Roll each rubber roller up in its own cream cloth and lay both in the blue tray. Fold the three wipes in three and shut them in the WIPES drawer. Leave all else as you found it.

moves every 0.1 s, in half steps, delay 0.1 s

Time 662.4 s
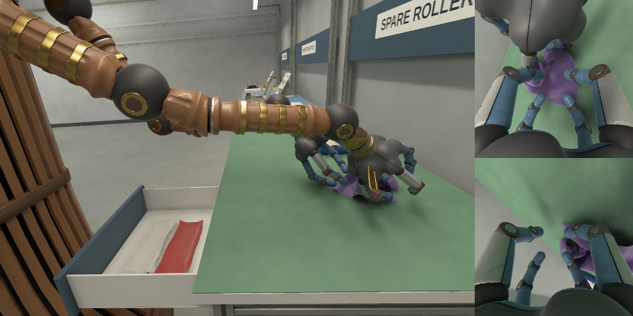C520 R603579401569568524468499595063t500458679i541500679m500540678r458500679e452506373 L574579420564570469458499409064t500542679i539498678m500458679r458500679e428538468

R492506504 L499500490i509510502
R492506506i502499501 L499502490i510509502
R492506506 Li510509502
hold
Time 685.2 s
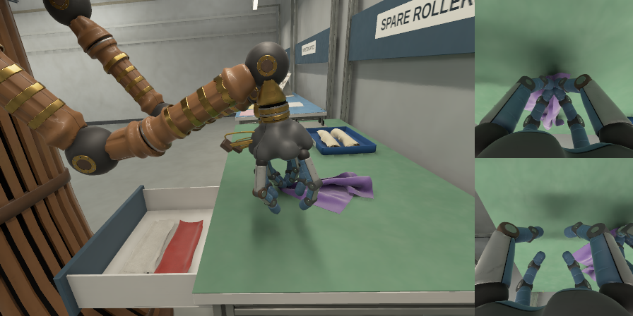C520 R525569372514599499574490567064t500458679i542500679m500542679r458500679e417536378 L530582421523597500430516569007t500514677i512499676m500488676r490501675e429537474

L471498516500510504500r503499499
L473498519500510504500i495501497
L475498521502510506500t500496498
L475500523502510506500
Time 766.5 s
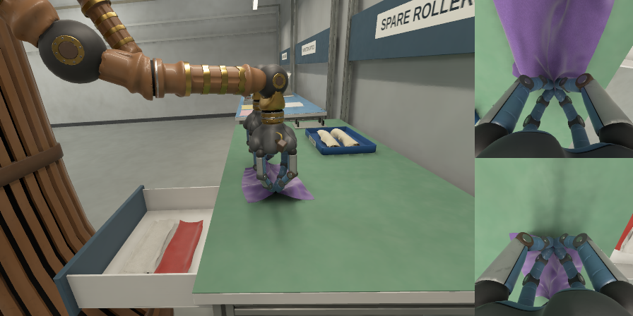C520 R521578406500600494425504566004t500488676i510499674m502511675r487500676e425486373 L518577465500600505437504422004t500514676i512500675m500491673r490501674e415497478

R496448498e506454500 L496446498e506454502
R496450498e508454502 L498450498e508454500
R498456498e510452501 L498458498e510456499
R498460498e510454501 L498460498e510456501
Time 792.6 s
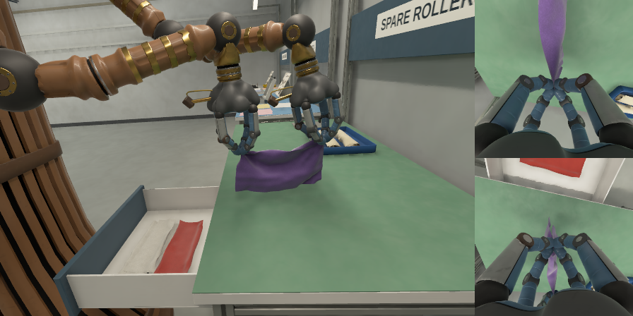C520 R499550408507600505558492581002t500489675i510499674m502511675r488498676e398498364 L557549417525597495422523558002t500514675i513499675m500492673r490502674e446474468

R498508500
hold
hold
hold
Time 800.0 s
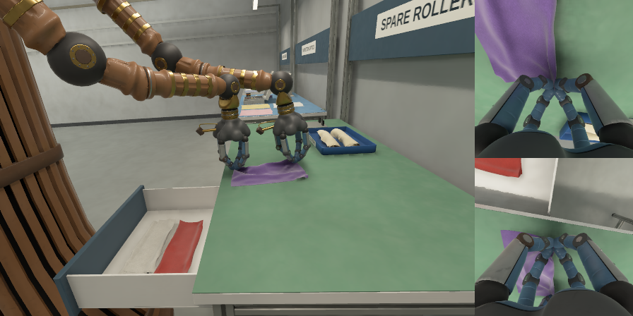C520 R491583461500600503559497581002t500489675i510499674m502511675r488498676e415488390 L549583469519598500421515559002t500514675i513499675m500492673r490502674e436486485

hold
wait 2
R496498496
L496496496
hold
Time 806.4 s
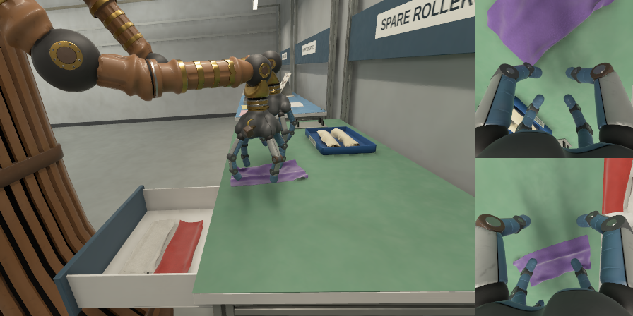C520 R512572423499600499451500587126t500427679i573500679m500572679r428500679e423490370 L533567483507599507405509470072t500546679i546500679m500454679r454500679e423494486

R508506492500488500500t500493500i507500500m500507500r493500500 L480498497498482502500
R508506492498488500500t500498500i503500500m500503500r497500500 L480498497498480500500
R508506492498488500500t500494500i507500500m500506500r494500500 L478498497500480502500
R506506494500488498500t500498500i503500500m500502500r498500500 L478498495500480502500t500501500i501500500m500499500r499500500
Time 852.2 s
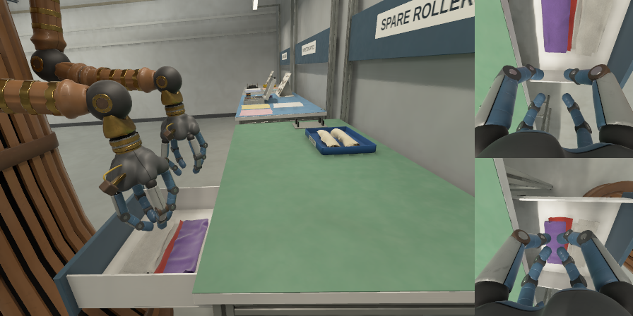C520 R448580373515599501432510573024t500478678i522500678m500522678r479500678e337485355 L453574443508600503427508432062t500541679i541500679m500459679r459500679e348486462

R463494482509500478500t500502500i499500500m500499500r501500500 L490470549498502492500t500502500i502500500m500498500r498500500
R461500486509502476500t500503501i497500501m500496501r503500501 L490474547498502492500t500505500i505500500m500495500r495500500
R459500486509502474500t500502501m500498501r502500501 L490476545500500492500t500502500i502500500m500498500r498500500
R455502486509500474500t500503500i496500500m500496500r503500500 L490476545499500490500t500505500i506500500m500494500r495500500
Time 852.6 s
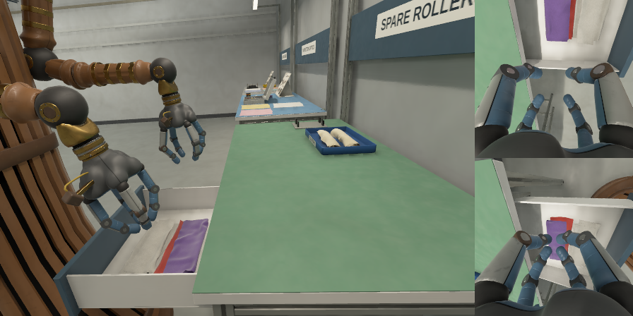C520 R440578370531595507435516574020t500481679i520500678m500520678r481500678e320479356 L451567454514599501427511432071t500545679i545500679m500455679r455500679e339484462

R455504486509502476500t500503499i496500498m500496498r504500498e429464492 L490478545499502490500t500502500i502500500m500498500r498500500
R455506488509502476500t500507497i491500495m500491496r509500496e437464487 L490482545498502492500t500505500i505500500m500495500r494500500
R455508488509502476500t500502500i498500500m500497500r502500500e443466475 L492486542498502492500t500502500i502500500m500498500r497500500
R459510490509500478500t500501499i497500499m500498499r502500499e454470464 L494490538500502492500t500504500i505500500m500495500r495500500e477492515
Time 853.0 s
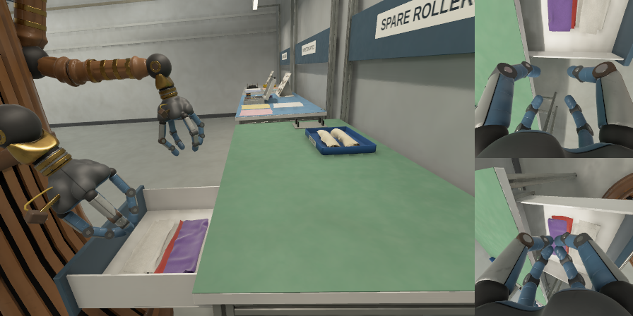C520 R431578367550586513439523576007t500487677i513500676m500513677r487500677e305472353 L449562465521598499427515433081t500551679i550500679m500450679r450500679e332482461

R466510492507500482500t500499501i503500502m500502502r498500502e466476462 L494496532500500494500t500502500i502500500m500498500r498500500e481494517
R472510493505502486500t500501499i498500499m500498499r502500499 L495498526500500494500t500503500i504500500m500497500r497500500
R480508495503502488500t500506497i492500496m500492496r508500496 L497498522500500496500i502500500m500498500
R488504497502500494500t500499500i501500500m500501500r500500501
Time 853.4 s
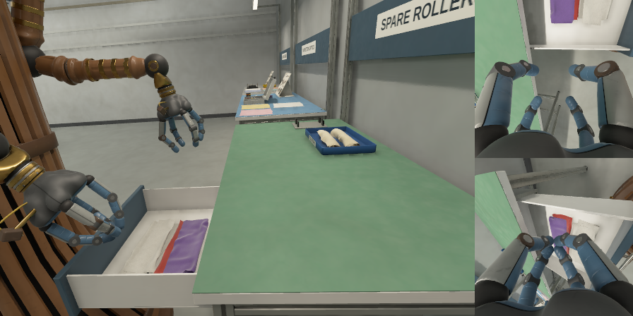C520 R424580365560578517443527578007t500487677i513500677m500513677r487500677e297467346 L448561471526597499428518433088t500554679i554500679m500447679r446500679e328480463

Rt500503499i496500498m500495498r505500498
Rt500500501i500501500m500499500r501500500 L500500500500500500500
Rt500502499i497500498m500496498r504500497
Rt500498501i502500502m500502502r498500501 L500500502
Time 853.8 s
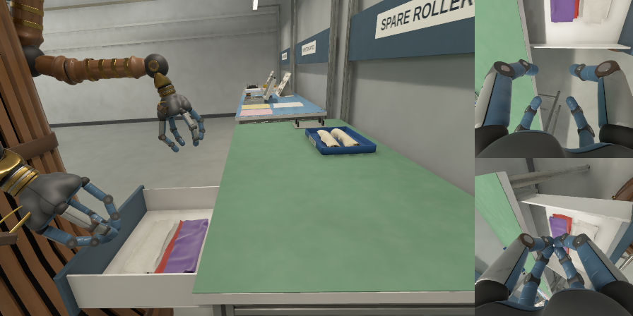C520 R423580365562577518443528578005t500487678i513500677m500512677r488500677e296466344 L448561472526597498428518434090t500555679i554500679m500445679r445500679e327480463

hold
L500502502
R502500502t500500501r499500501 L502502500
hold
hold
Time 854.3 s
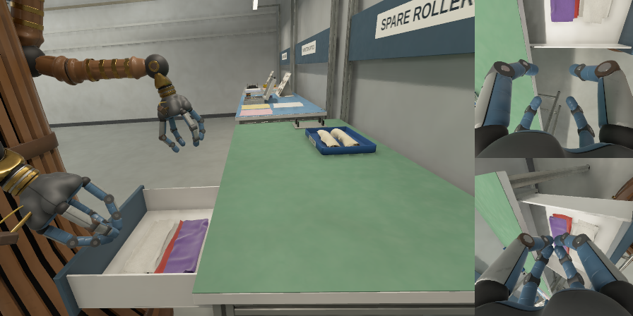C520 R424580365562577518443528578009t500486679i515500679m500514679r486500679e296466344 L449561472526597498428518433090t500555679i554500679m500445679r445500679e328480463

hold
B499500500
B492500500
B480500500
B466500500
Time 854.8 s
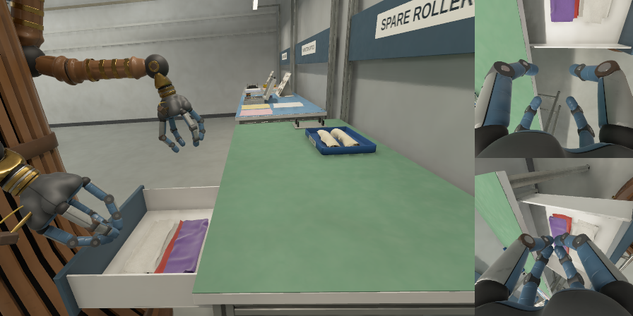C520 R423580365561577518443528578009t500486679i515500679m500514679r486500679e295466344 L448561472526597498428518433090t500555679i554500679m500445679r445500679e327480463

B455500500
B448500500
B446500500
B449500500
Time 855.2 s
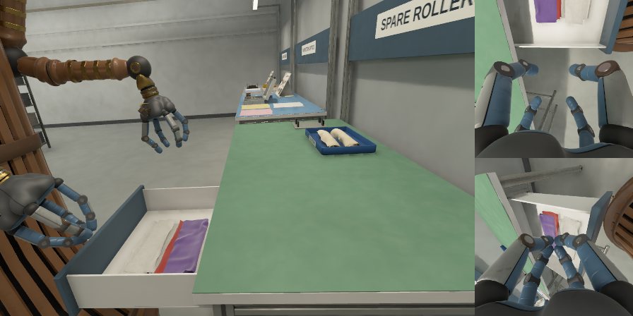C520 R404580366561577518443528578009t500486679i515500679m500514679r486500679e276466345 L429561473526597498428518433090t500555679i554500679m500445679r445500679e308480464

B457500500
B468500500
B482500500
hold
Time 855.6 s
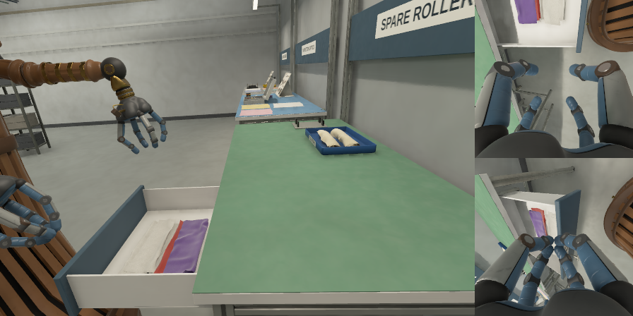C520 R384580367562576518444528578009t500486679i515500679m500514679r486500679e258466346 L409561474526596498428519433090t500555679i554500679m500445679r445500679e289481465

hold
R504502500
hold
hold
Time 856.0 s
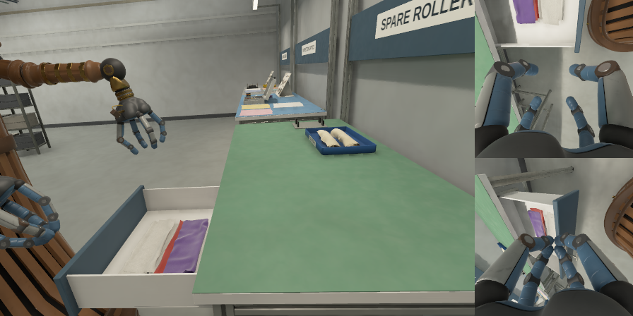C520 R385580367561577518443528578009t500486679i515500679m500514679r486500679e256466346 L410561474526597498428518434090t500555679i554500679m500445679r445500679e288481465

hold
hold
R500500500
hold
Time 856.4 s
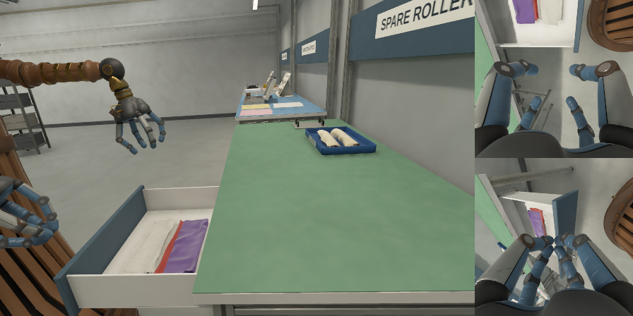C520 R383580367562577518443528578009t500486679i515500679m500514679r486500679e256466346 L408561474526597498428518433090t500555679i554500679m500445679r445500679e288480465

hold
R500520500
R500538498
R498546498
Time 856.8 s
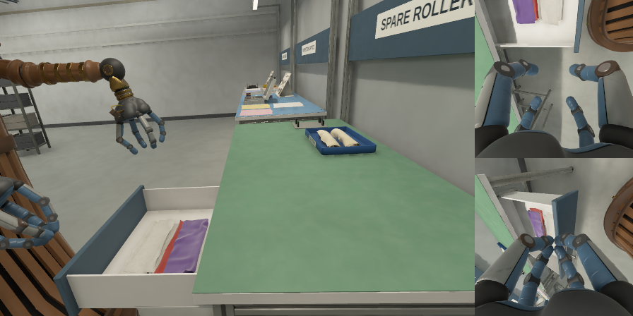C520 R384582367562577518443528578009t500486679i515500679m500514679r486500679e257467345 L409561474526597498428518433090t500555679i554500679m500445679r445500679e288480465

R498546498
R500544498
R500544500
R500544500502500500500
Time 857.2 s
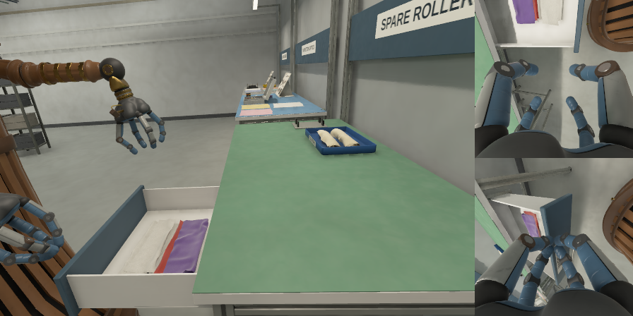C520 R384592366562577518443528578009t500486679i515500679m500514679r486500679e262470343 L409561474526597498428518433090t500555679i554500679m500445679r445500679e288480465

R500544500
R504542500
R506542498
R510542499
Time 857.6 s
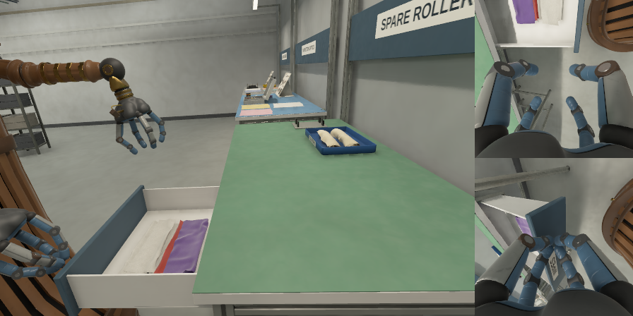C520 R384602366562576518443527578009t500486679i515500679m500514679r486500679e269474339 L409561474526597498428518433090t500555679i554500679m500445679r445500679e288480465

R512538501
R510522501
R504508500
hold
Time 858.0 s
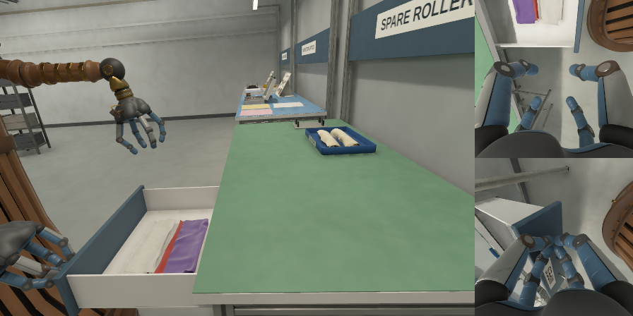C520 R386609366562576518444527578009t500486679i515500679m500514679r486500679e277477338 L409561474526597498428518433090t500555679i554500679m500445679r445500679e288480465

hold
R498498500
hold
R498500500
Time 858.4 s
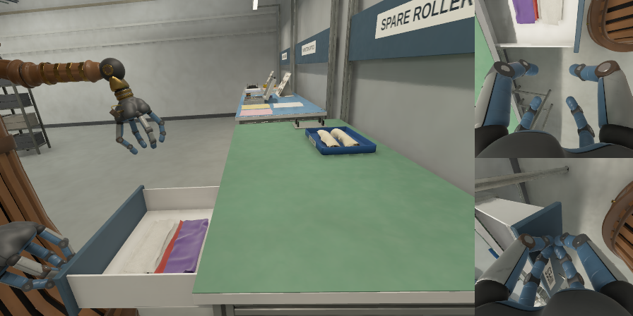C520 R387610366562576518443527578009t500486679i515500679m500514679r486500679e277477338 L409561474526597498428518433090t500555679i554500679m500445679r445500679e288480465

R498500500
hold
R498498500
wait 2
R508500500
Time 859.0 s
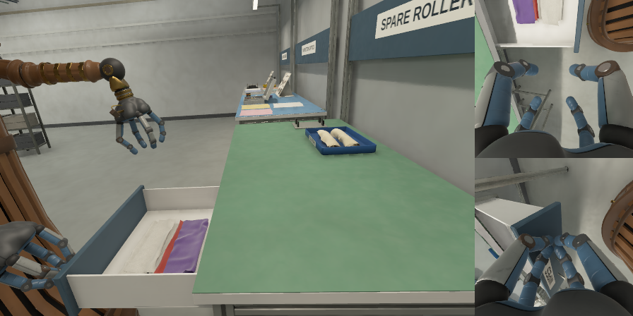C520 R386610366562577518443527578009t500486679i515500679m500514679r486500679e276477338 L409561474526597498428518433090t500555679i554500679m500445679r445500679e288480465

R516500499
R518498501
R518498499
R524498499
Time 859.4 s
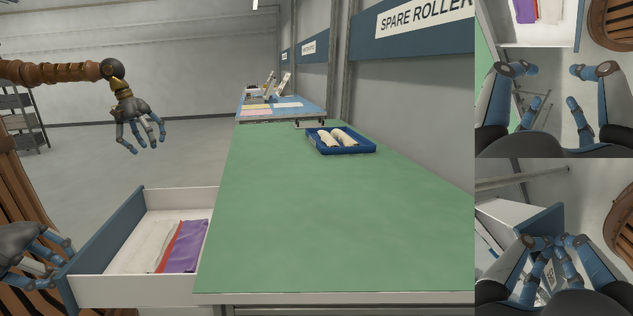C520 R388610366562577518443527578008t500487679i515500679m500514679r486500679e278478338 L409561474526597498428518433090t500555679i554500679m500445679r445500679e288480465

R528498501t500498501e516508509
R530498500t500497501e518508509
R534500498e522510505
R540500498r499499500
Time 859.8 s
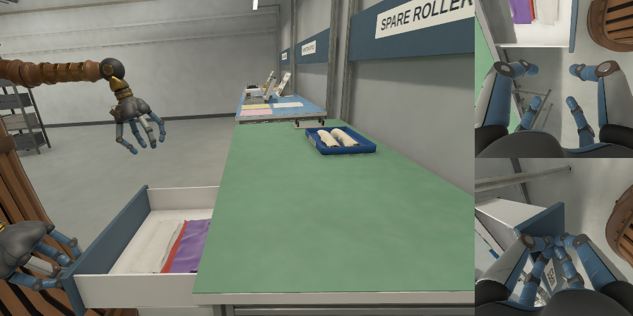C520 R393610366562577518443527578007t500488678i515500679m500514679r486501679e281479339 L409561474526597498428518434090t500555679i554500679m500445679r445500679e288480465

R544498500t500496502
R548498500r498498501
R554498497t500496502
R558498497
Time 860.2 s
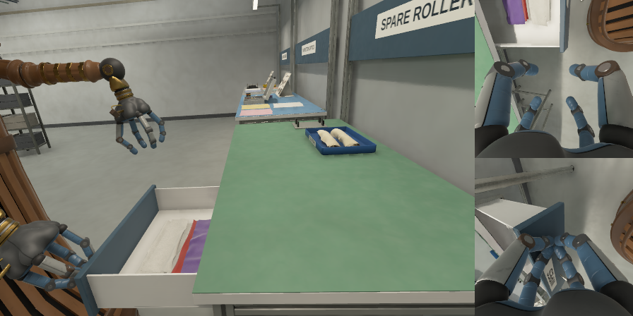C520 R402610366562577518443527578008t500487678i515500679m500514679r486500678e287482340 L409561474526597498428518434090t500555679i554500679m500445679r445500679e288480465

R558498499t500496502
R558498499
R558498499500500500500t500496502
R560498497
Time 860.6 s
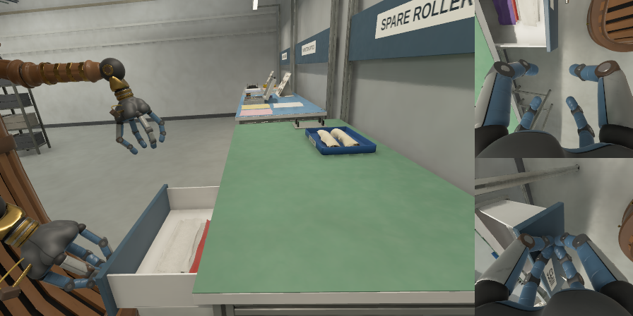C520 R414610365562577518443527578009t500486679i515500679m500514679r486499679e296484340 L409561474526597498428518433090t500555679i554500679m500445679r445500679e288480465

R560498497e547510516
R558498497
R558498499r499500501
R558498499
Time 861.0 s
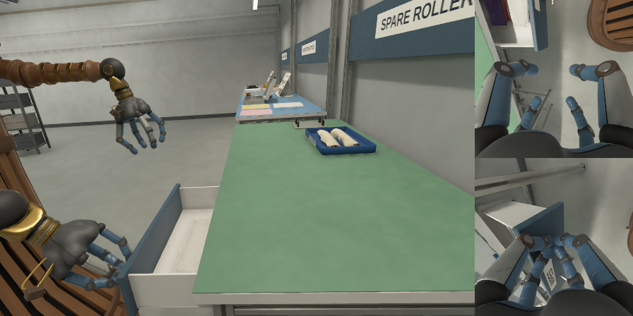C520 R424610365561577519443527578009t500486679i515500679m500514679r486499679e306487342 L409561474526597498428518433090t500555679i554500679m500445679r445500679e288480465

R558498499
R558498497r499500500
R558498497
R556498497
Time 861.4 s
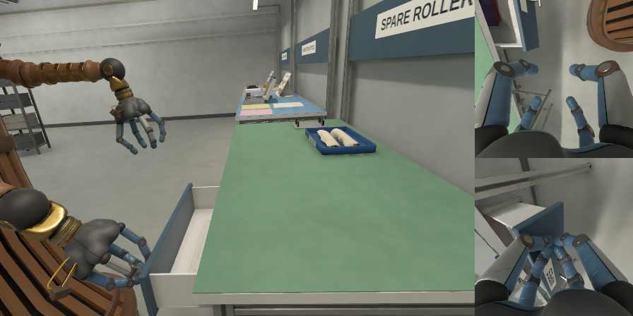C520 R438610365561577519443527578009t500486679i515500679m500514679r485500679e316488345 L409561474526597498428518433090t500555679i554500679m500445679r445500679e288480465

R552498497
R550498497r500500499
R548498498r501500500
R546498498
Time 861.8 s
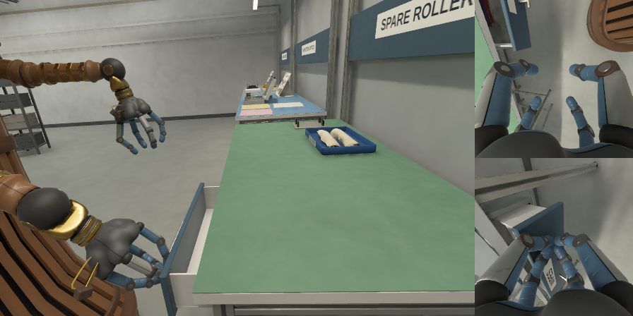C520 R449610364561577519443527578009t500486679i515500679m500514679r485500679e327488349 L409561474526597498428518433090t500555679i554500679m500445679r445500679e288480465

R544496498
R540498498
R536498498t500496502
R530498498
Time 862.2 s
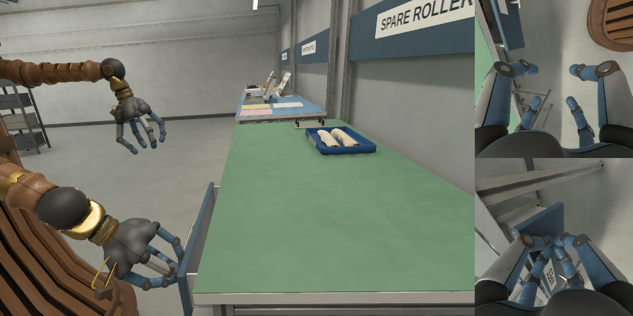C520 R457610364561577519443527578009t500486679i515500679m500514679r486500679e336488352 L409561474526597498428518433090t500555679i554500679m500445679r445500679e288480465

R526498499
R522498499
R520498499
R512498499
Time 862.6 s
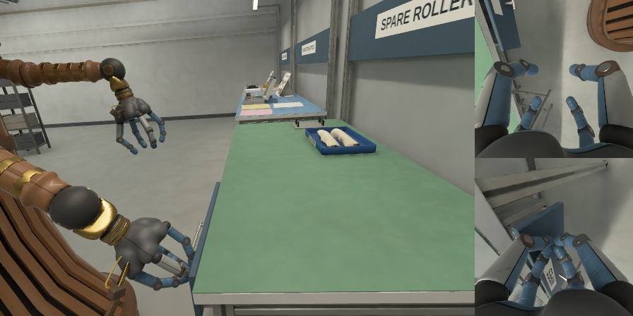C520 R464610364561577519443527578009t500485679i515500679m500514679r486500679e343487354 L409561474526597498428518433090t500555679i554500679m500445679r445500679e288480465

hold
hold
hold
R504498500t500497501
R508498500
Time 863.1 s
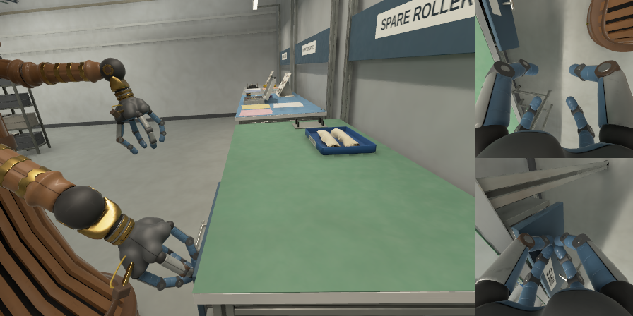C520 R465610364561577519443527578010t500485679i515500679m500514679r486500679e345486354 L409561474526597498428518433090t500555679i554500679m500445679r445500679e288480465

R510498499
R510496499t500497502
R510496499
R510498499
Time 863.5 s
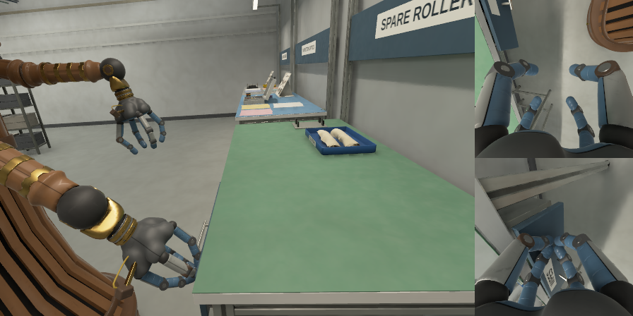C520 R467610364561577518443527578009t500486679i515500679m500514679r486500679e347486355 L409561474526597498428518433090t500555679i554500679m500445679r445500679e288480465

R510498499
R510498499
R508498500
R508498500
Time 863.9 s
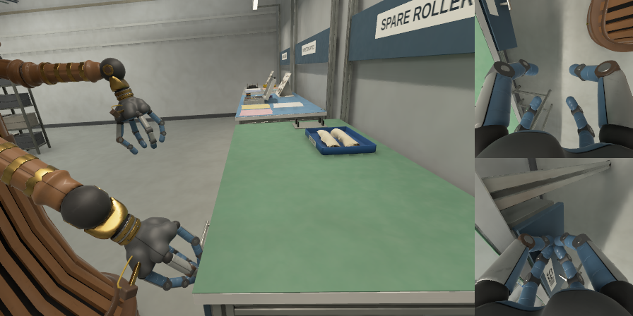C520 R469610364561577518443527578009t500486679i515500679m500514679r486500679e350485355 L409561474526597498428518433090t500555679i554500679m500445679r445500679e288480465

R506498500
R506498500
R506498500
R506498500
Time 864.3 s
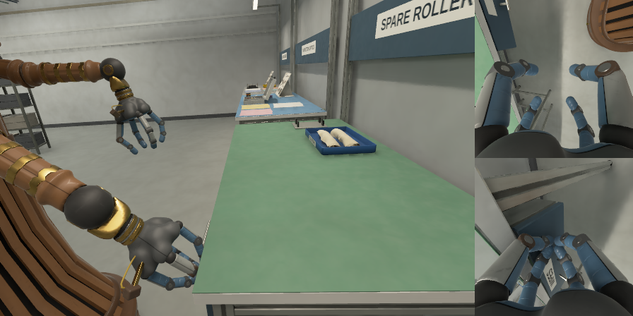C520 R471610363561577518443527578009t500486679i515500679m500514679r486500679e351485355 L409561474526597498428518433090t500555679i554500679m500445679r445500679e288480465

R506498500
R506498500
R504498500
R504496500
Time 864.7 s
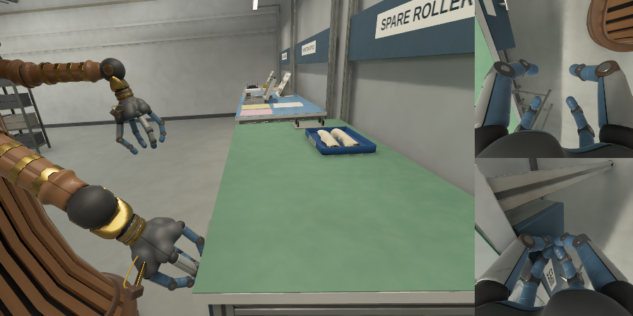C520 R472610363561577518443527578008t500486679i515500679m500514679r486500679e353484355 L409561474526597498428518433090t500555679i554500679m500445679r445500679e288480465

R506496502r499500500
R508496502
R510496501t500495502
R510496501
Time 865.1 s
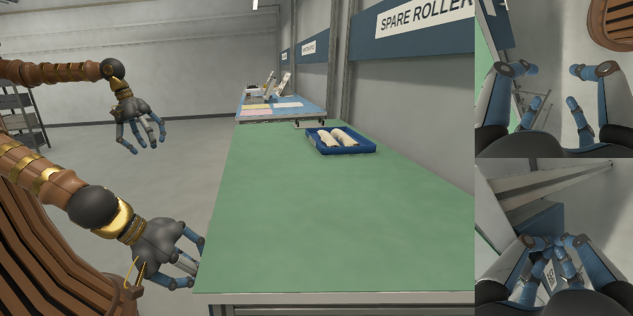C520 R472610363561577518443527578007t500487678i515500679m500514679r486501679e354484355 L409561474526597498428518434090t500555679i554500679m500445679r445500679e288480465

R512496501t500493503
R512496501r498498501
R498498500500500500500t500492504
R498498502t500491504r497497501
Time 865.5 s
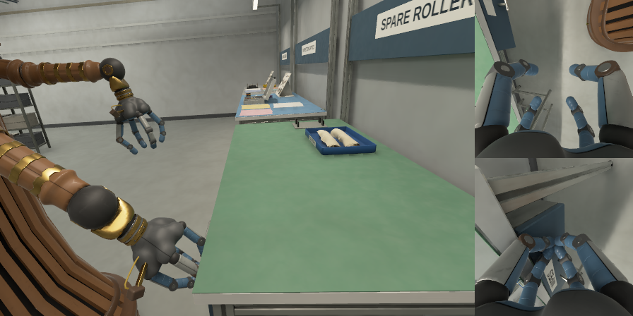C520 R472610363561577518443527578006t500489677i515500679m500514679r487502678e354484354 L409561474526597498428518434090t500555679i554500679m500445679r445500679e288480465

Rt500492504
Rr499499501
Rt500493504
hold
R502496502t500492504m500501500r498500501
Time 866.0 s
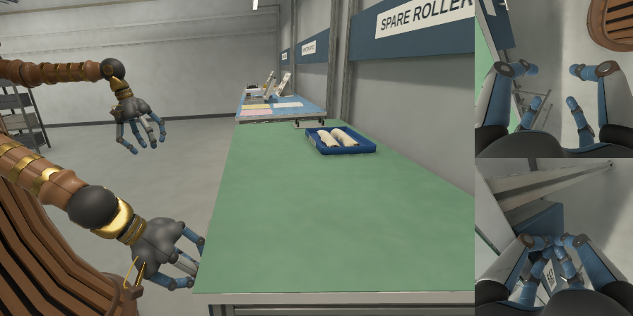C520 R472610363561577518443527578009t500486679i515500679m500514679r486500679e353484354 L409561474526597498428518433090t500555679i554500679m500445679r445500679e288480465

R498494502500498498500t500492503
R492494500t500490503i502500500m500502500r497500500
R484492499
R478492499500500500500t500492502i503500500m500502500
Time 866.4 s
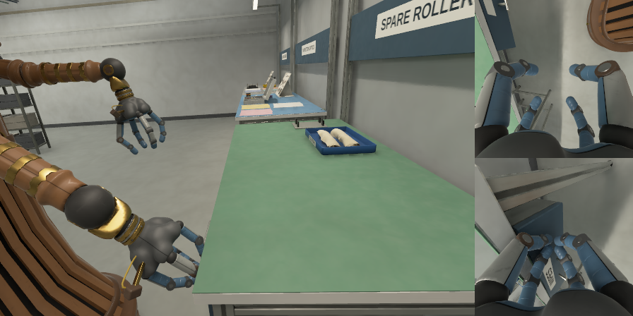C520 R471610363561577519443527578015t500481680i515500679m500516679r484500679e351485354 L409561474526597498428518433090t500555679i554500679m500445679r445500679e288480465

R472492497t500494500i504500500m500503500r497500500
R468490498t500503498m500503500
R464490496t500502497i505500500m500506500r495500500
R462488496500500500500t500503498m500504500r497500500
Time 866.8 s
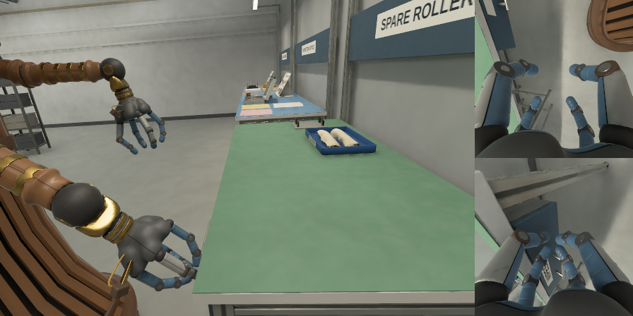C520 R466608363561577518443527577024t500475681i518500679m500518679r482500679e343487353 L409561474526597498428518433090t500555679i554500679m500445679r445500679e288480465

R462484494498502502500t500497499i507500500m500507500r493500500
R464480492496502504500t500499500i503500500m500503500r497500500
R463478490496502504500t500494500i507500500m500507500r492500500
R463476488496502504500t500498500i502500501m500503500r497500500
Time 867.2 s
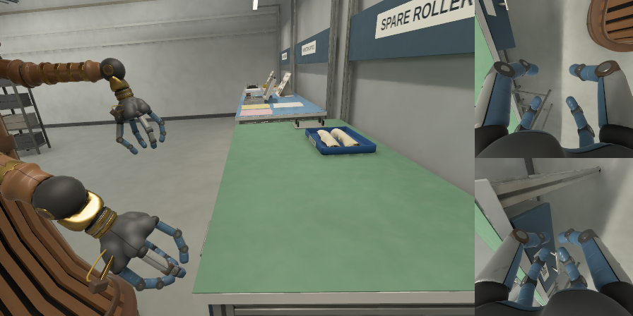C520 R457604361559579516443527578029t500476679i524500678m500524679r476500679e331488351 L409561474526597498428518433090t500555679i554500679m500445679r445500679e288480465

R463472488496504506500t500493500i507500501m500507500r493500500
R463470488496504506500t500498500i503500500m500502500r498500500
R465470486496502506500t500493500i507500500m500507500r493500500
R465470486496502506500t500498500i502500500m500502500r498500500
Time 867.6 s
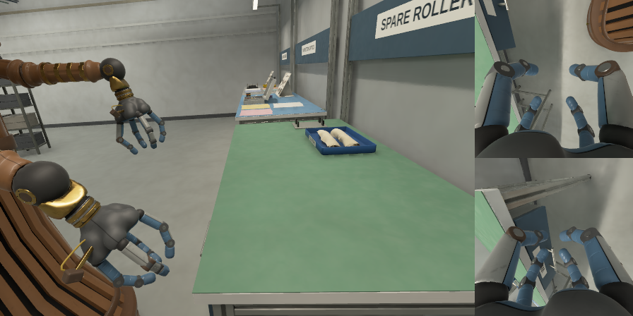C520 R448599358556582512444527578040t500470679i530500679m500529679r470500679e320488348 L409561474526597498428518433090t500555679i554500679m500445679r445500679e288480465

R465468486496502506500t500493500i507500500m500507500r493500500
R465468486496502504500t500498500i502500500m500503500r498500500
R467468488496504504500t500493500i507500500m500508500r493500500
R467468488494504506500t500498500i503500500m500503500r498500500
